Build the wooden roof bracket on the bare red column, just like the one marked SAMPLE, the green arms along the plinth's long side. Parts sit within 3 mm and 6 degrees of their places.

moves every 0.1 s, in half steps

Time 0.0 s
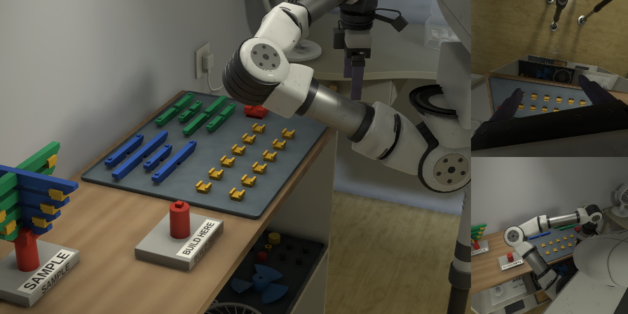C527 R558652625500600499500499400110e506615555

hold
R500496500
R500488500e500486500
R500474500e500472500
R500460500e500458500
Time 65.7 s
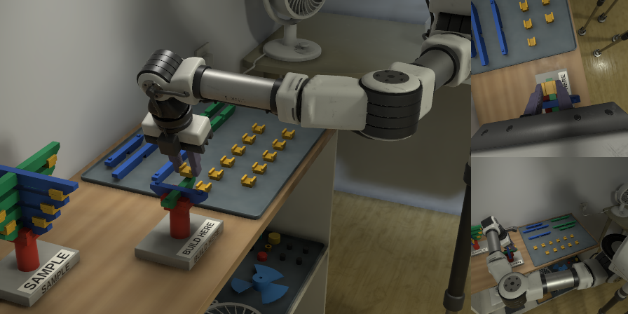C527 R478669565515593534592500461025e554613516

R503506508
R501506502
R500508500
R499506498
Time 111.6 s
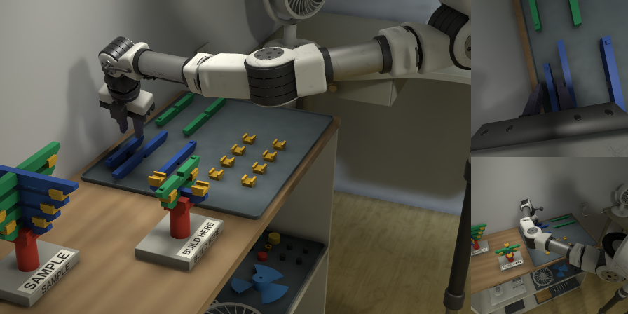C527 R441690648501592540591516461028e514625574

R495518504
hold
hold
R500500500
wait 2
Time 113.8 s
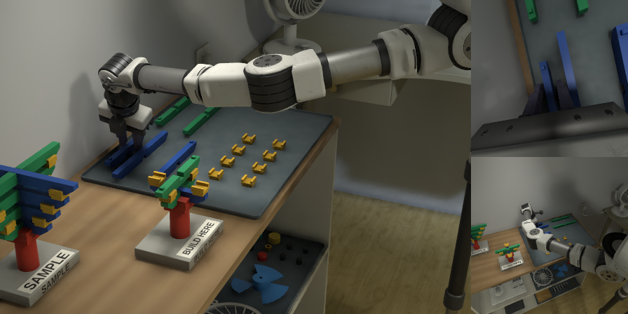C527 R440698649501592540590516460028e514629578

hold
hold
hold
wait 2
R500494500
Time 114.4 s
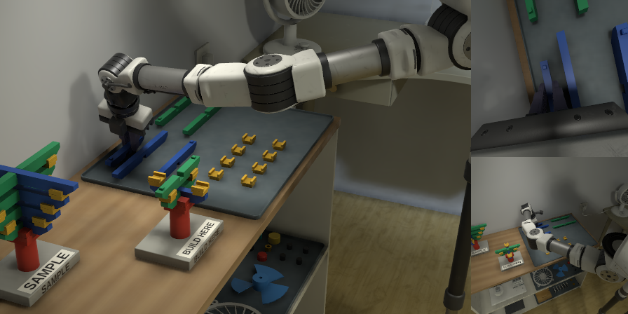C527 R440698649501592540590516460013e514629578

R500482500
R504462492500494500500
R508444478499486498500
R512432460501476497500
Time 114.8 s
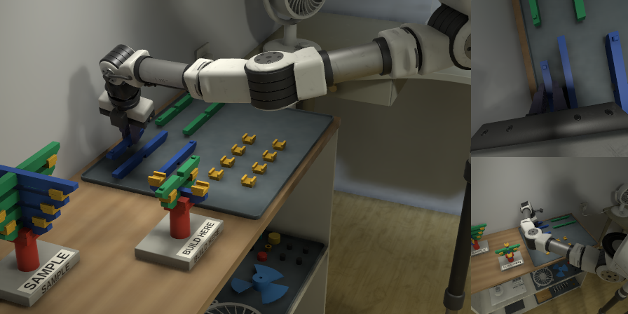C527 R441691647500592540592516464013e515626573

R518432446503466495500
R520438434503460495500
R523444429503460495500
R521448425503460495500
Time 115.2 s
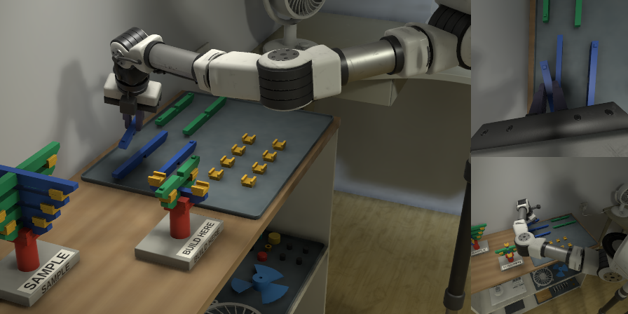C527 R444679635492591540598514489013e520619555

R523452423503460495500
R523456423503460495500
R524458420503460495500
R524460420502460493500
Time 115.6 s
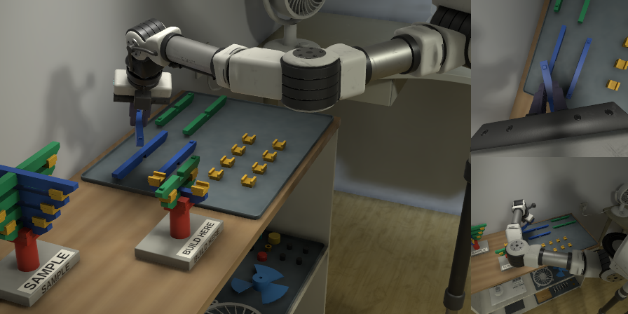C527 R449670619483591538598511517013e528612540

R523462417500460494500
R525464416501460496500
R525466416501460496500
R527468415503460495500
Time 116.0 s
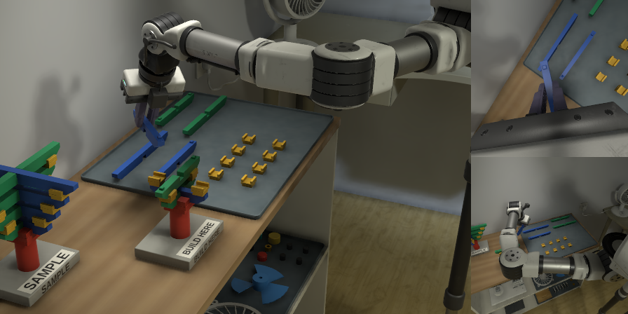C527 R454663605477591534591508541013e539606528

R527472415503460495500
R525474411503460495500
R525476411503460495500
R527480411503460495500
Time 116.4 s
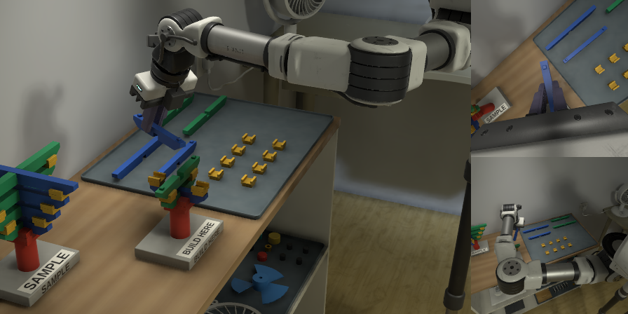C527 R459657585470592527574504567013e551600519

R527486411501460496500
R527492411501460496500
R527500411500460494500
R524514420503464495500
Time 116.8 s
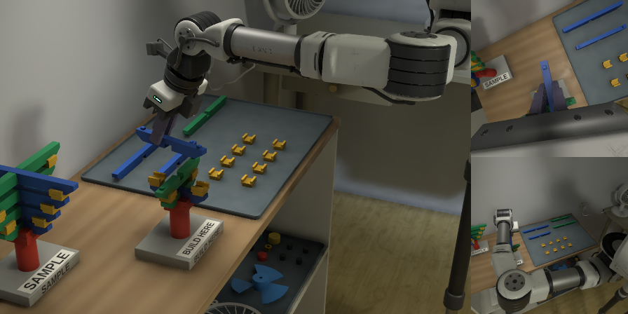C527 R464655570467592520556502583013e563596513

R518526439501472496500
R511532463501482497500
R505528484
R502520493500496500500
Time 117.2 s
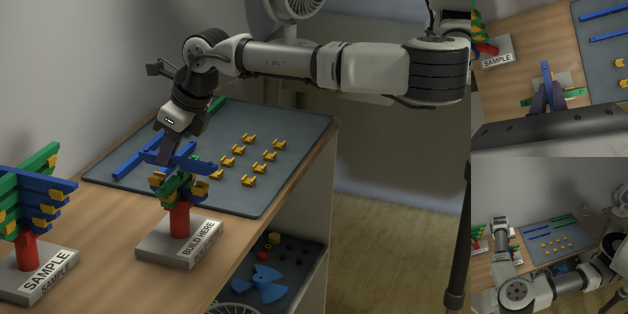C527 R468661559466593515540499592013e568597510

hold
hold
hold
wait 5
R500500500500502500500
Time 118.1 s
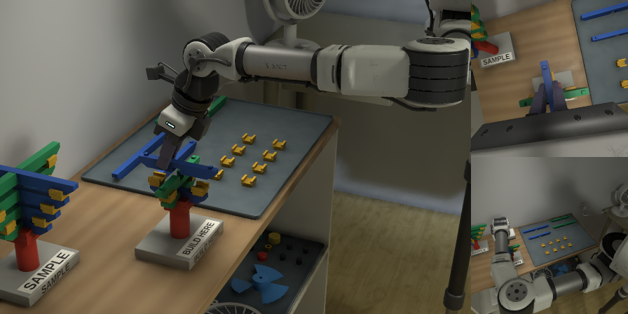C527 R468662559466593515539500592013e568598510

R500504500502502499500
R500510500
R500518500
R500516500
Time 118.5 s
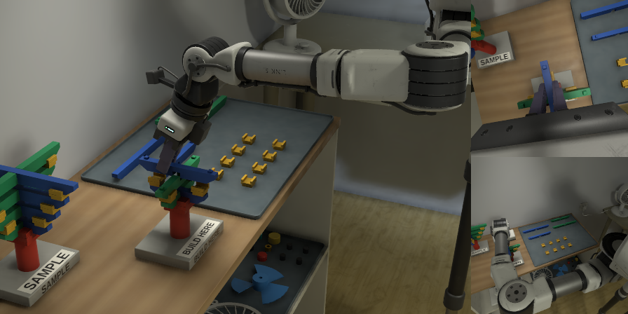C527 R468664559466593516540499592013e568599510

R500512500
R500506500
R500508500
R500508500
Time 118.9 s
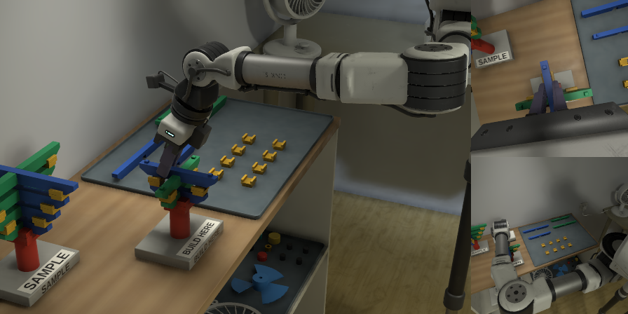C527 R468665559466593516540499592013e568600510

R500508500
R500506500
R500506500
R500506500
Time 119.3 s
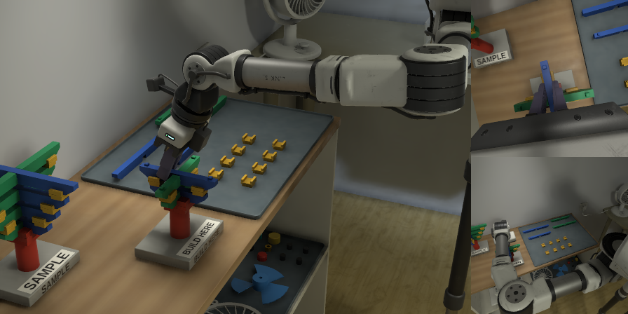C527 R468667559466593516540499592013e567601510

hold
hold
hold
R500500500500500500515
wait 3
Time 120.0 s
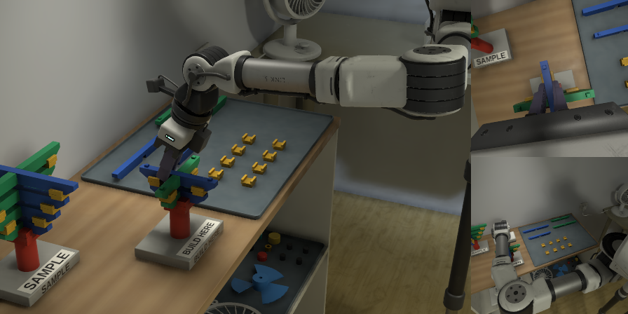C527 R468667559466593516540499592021e567601510

hold
hold
R500494500
R500482500
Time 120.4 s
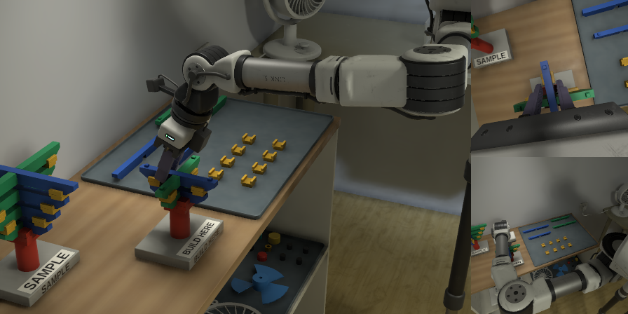C527 R468667559466593516540499592028e567601510

R503464503500504500500
R507442508500510500500
R515436520500518500512
R525448536500530500500
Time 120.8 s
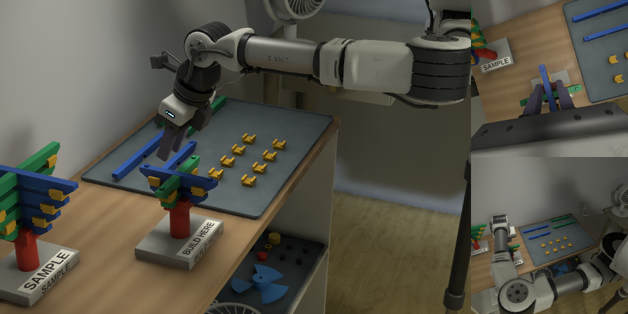C527 R469657560467593518546499589028e569597510

R534474550500538500500
R538494557500542500500
R540508558500540500500
R542518558500540500500
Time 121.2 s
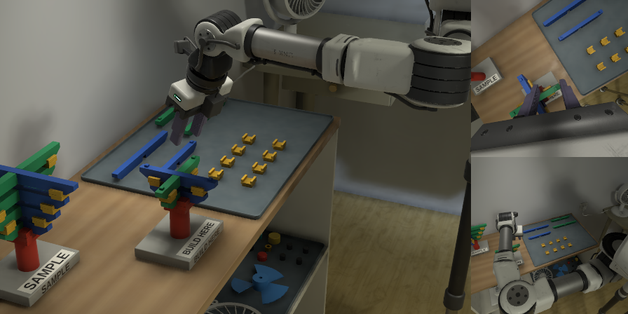C527 R477655572474593527570499571040e569598510

R542526556500540500500
R539530554500542500500
R539532552500542500500
R539534552500540500500
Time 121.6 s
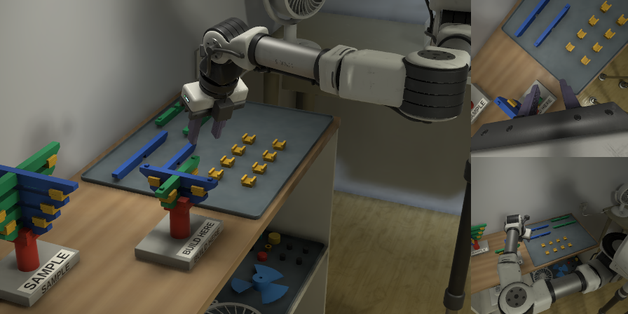C527 R485661583482593533588499548040e568603509

R538536551500540500500
R537538549500540500500
R537540547500542500500
R535540547500540500500
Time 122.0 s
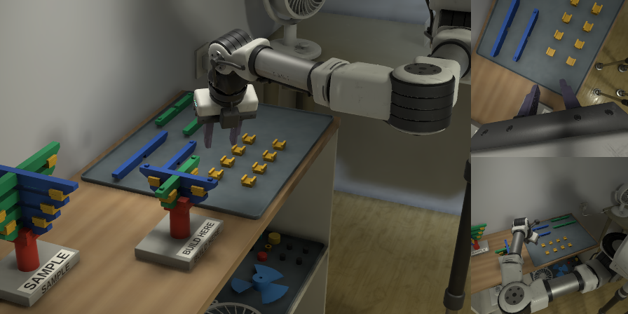C527 R493668593492593537598500522040e564608511

R534542544500540500500
R534544544500540500500
R535546541500542500500
R535548541500542500500
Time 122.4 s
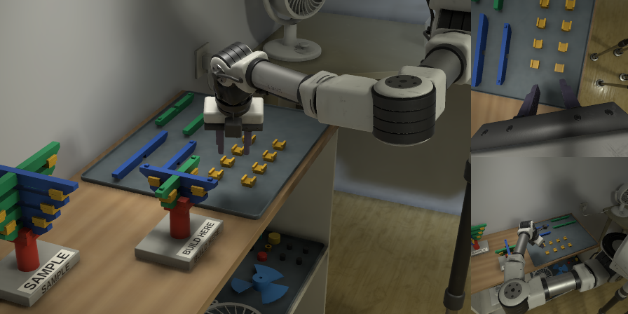C527 R499676601501593538600500497040e559614513

R532548540500540500500
R529550537498540501500
R525552532498536501500
R521554525500532500500
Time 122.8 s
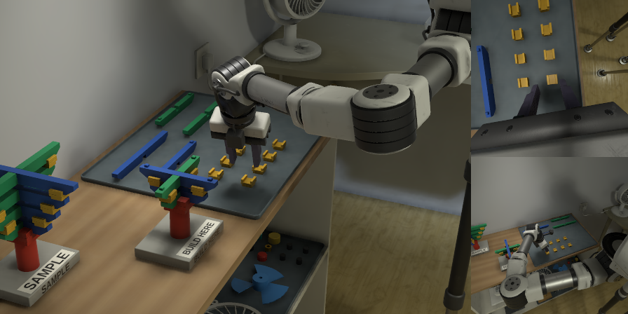C527 R505686608511593535595500470040e553619517

R516546518500522500500
R507532508500512500500
R501518504
hold
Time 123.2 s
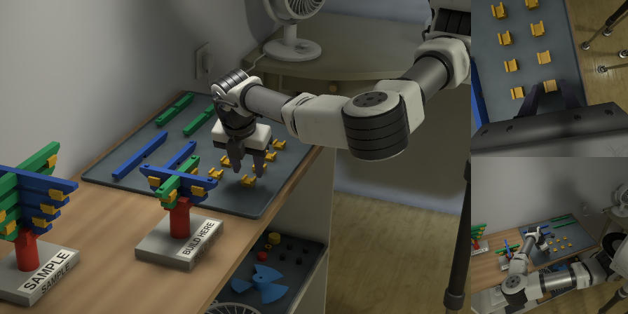C527 R507693610515593534592500460040e551623519

hold
hold
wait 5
R502508499
R503516501
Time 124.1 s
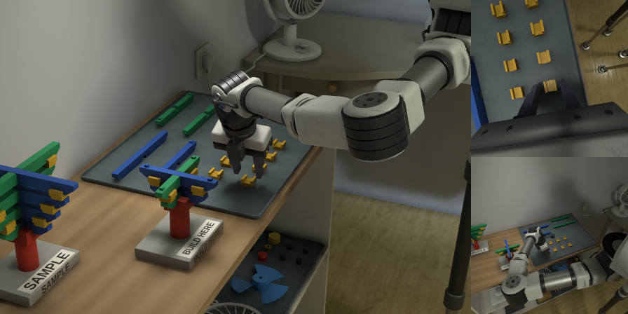C527 R507694610515593534592500460040e551623519

R501522502
R500522500
R500518500
R500512500
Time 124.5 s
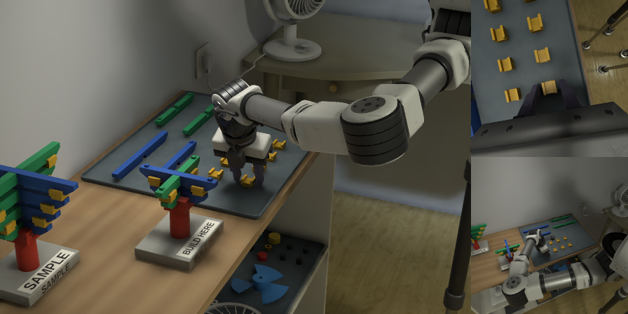C527 R507698610515593534592500460040e551625519

R500506500
R500504500
hold
hold
R500500500500502500460
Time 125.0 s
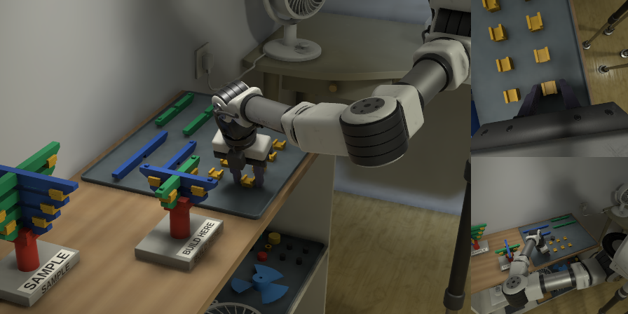C527 R507699610515593534592500460040e551626520

hold
R500500500500500500500
hold
hold
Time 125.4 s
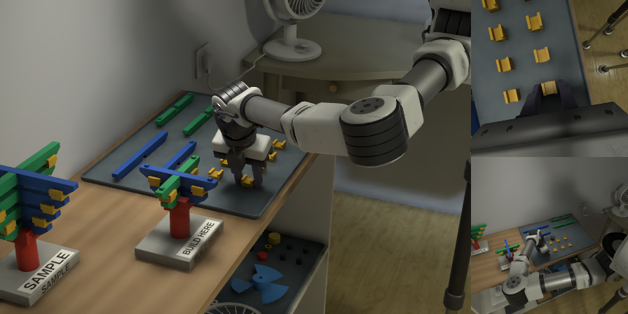C527 R507699610515593534592500460027e551626520

hold
R500498500
R500488500
R499474498
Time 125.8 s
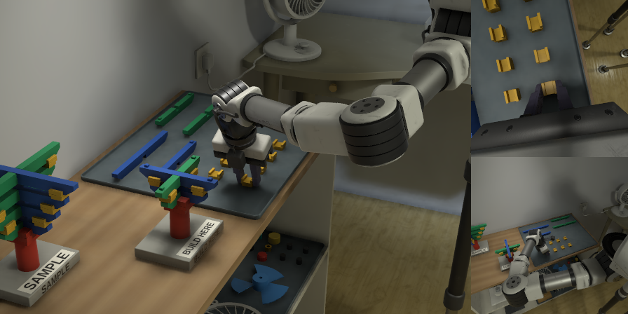C527 R507698610515593534592500460025e551625520

R496448493
R491426484
R479408469
R470406453
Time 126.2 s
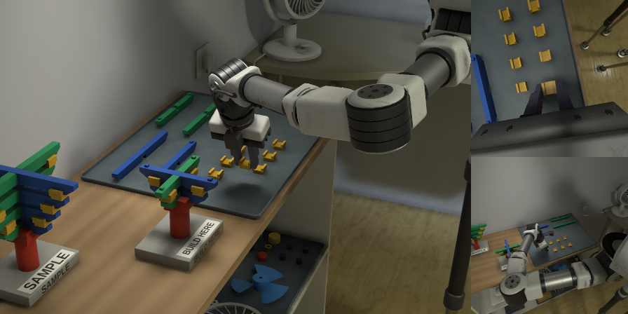C527 R505685607515593534592500460025e552618518

R460412437
R454420427
R450430420
R447438417
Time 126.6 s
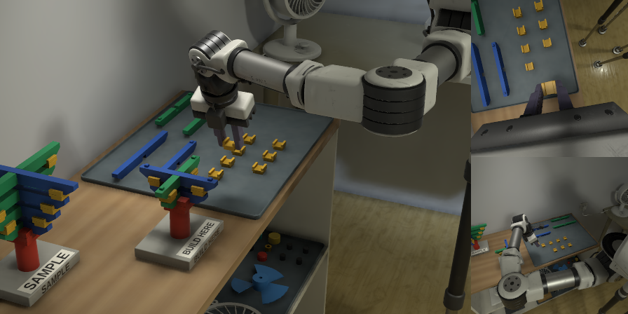C527 R497670595515593534592500460025e556610515

R444446413
R442454410
R444464413
R448476420
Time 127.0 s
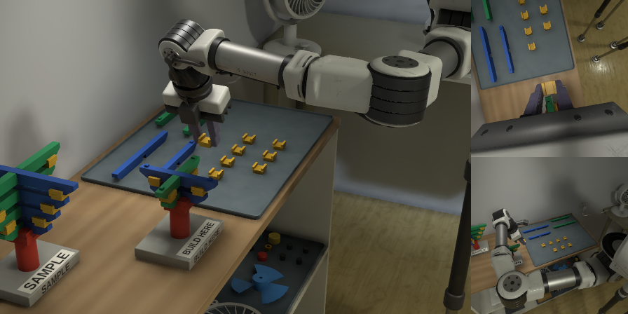C527 R485659576515593535592500460025e556607515

R457492434
R466506448
R481514468
R491516486
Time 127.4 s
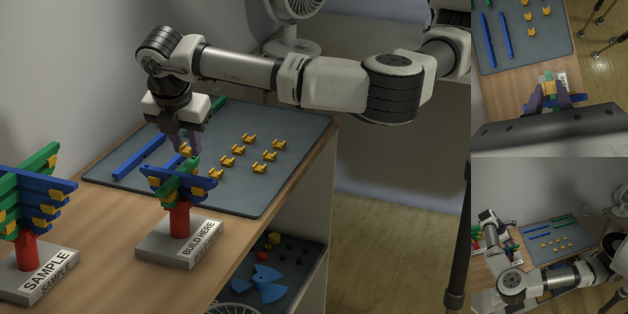C527 R478659565515593534592500460025e554607516

R497512497
hold
hold
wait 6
R506502513
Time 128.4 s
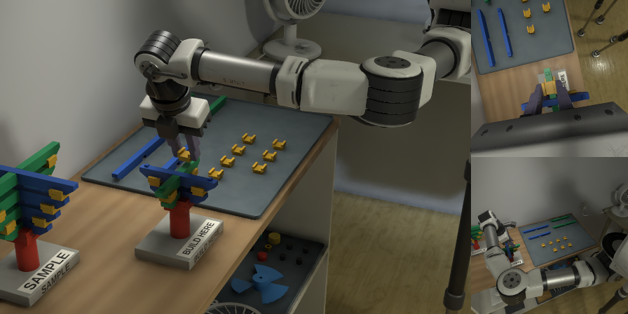C527 R477660565515593534592500460025e554608516

R513504525
R515504533
R512504530
R508504518
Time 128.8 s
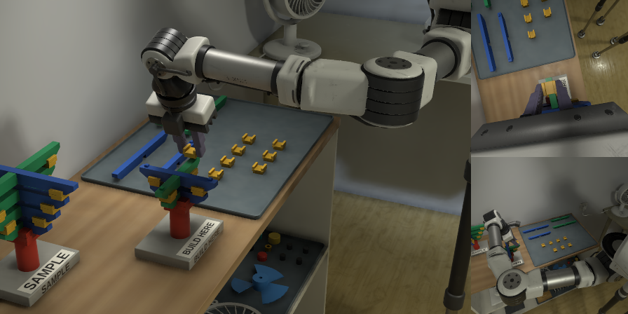C527 R480661570515593534592500460025e554608516

R503506509
R501506502
R500508500
R500506500
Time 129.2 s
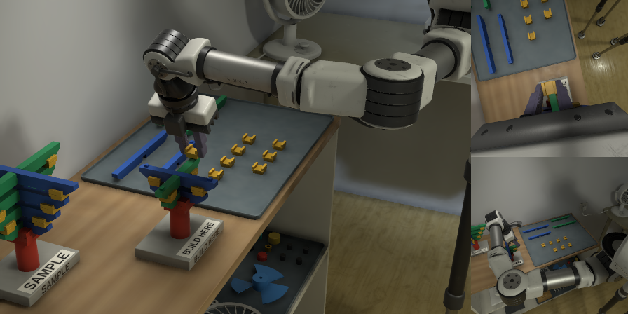C527 R480662571515593534592500460025e554609516

R500506500
hold
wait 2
R500500500500500500515
hold
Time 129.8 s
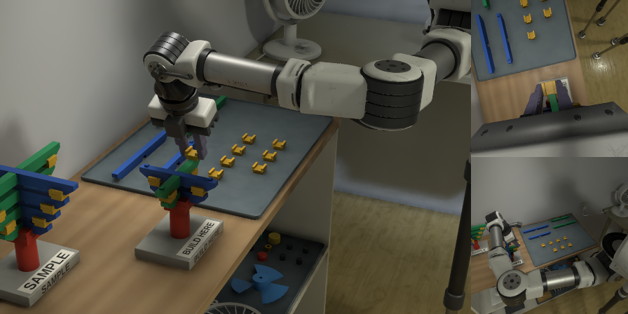C527 R480663571515593534592500460025e554609516

hold
hold
hold
hold
hold
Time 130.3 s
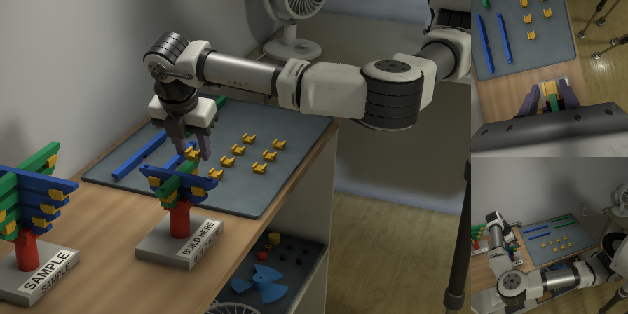C527 R480663571515593534592500460040e554609516

R500490500
R501478502
R502466512
R507466527
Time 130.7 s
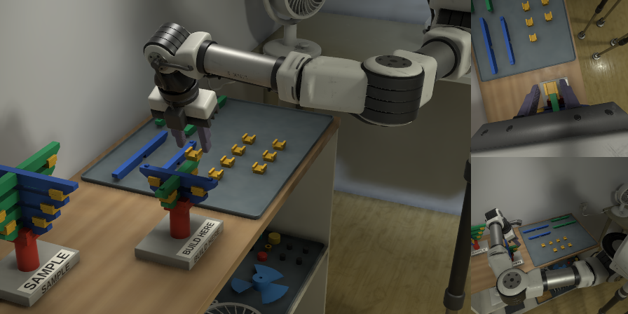C527 R481658573515593534592500460040e554607516

R511486553
R515512577
R516538594
R518552597
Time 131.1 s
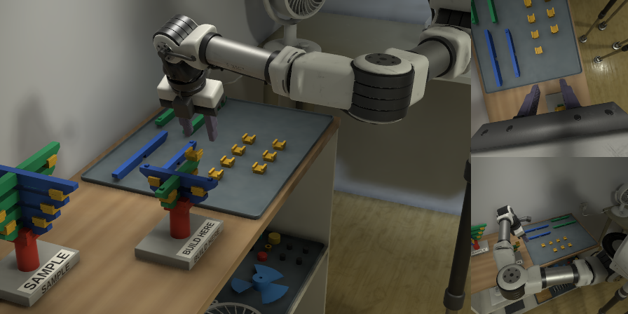C527 R484662588515593534592500460040e551607518

R519562595
R520568590
R518572587
R516576581
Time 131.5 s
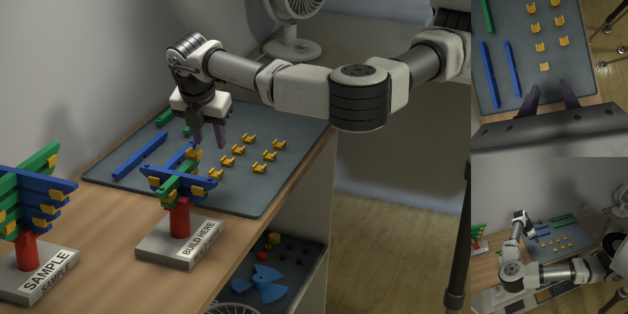C527 R487675606515593534592499460040e544613523

R513576571
R511572559
R508562542
R504552526
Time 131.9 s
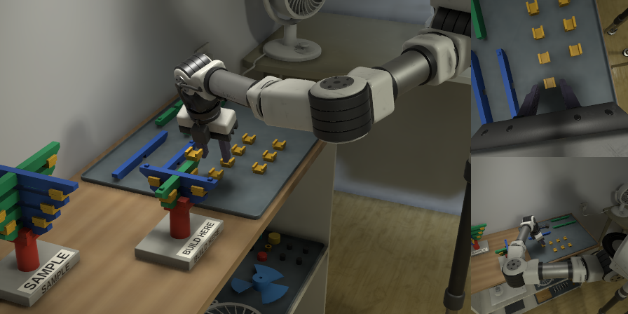C527 R489689617515593534592499460040e539620529

R502538512
R502526506
hold
hold
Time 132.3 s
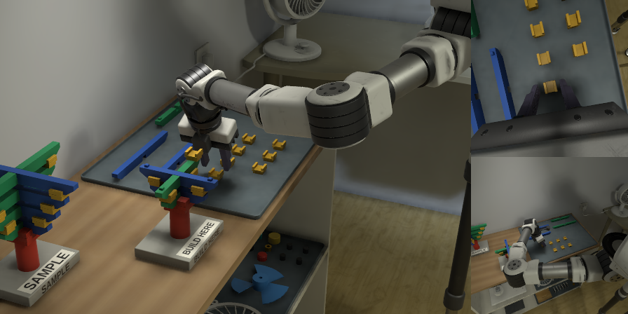C527 R490694618515593534592500460040e538623530

hold
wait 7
R500508500
R500518500
R500524500
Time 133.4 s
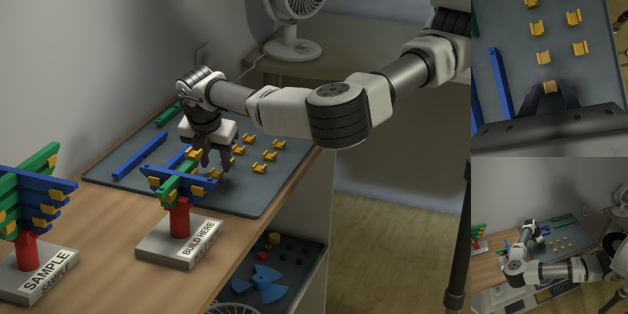C527 R490695618515593534592500460040e538624530

R500522500
R500518500
R500512500
R500506500
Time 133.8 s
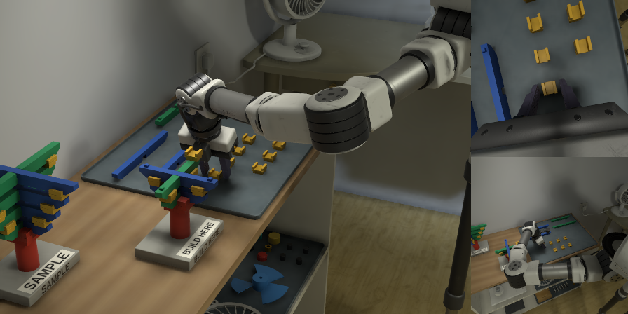C527 R490699618515593534592500460040e538626531

R500504500
hold
R499500498500500500460
hold
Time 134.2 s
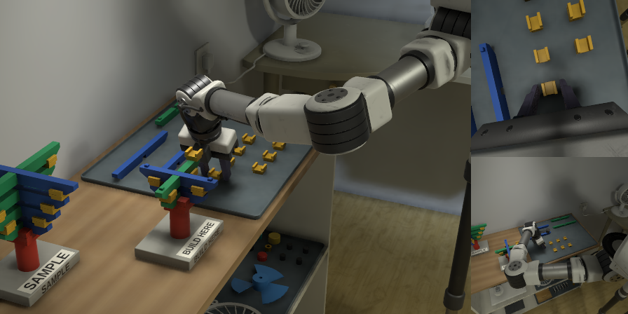C527 R490699618515593534592500460040e538626531

hold
hold
hold
hold
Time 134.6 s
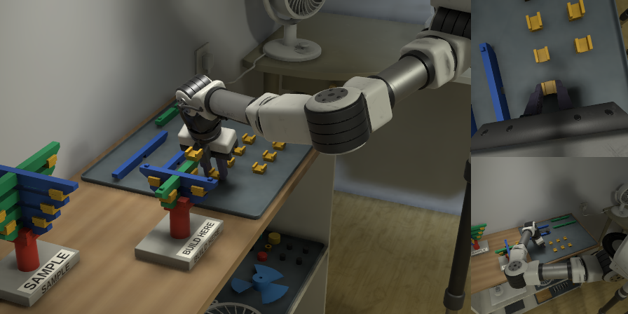C527 R490699617515593534592500460025e538626530

R501494502
R500482500
R499460498
R497432492
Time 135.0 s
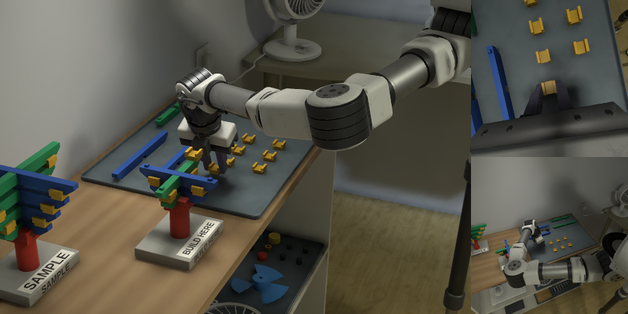C527 R489694617515593534592500460025e538624530

R496410482
R492398469
R486398452
R480404435
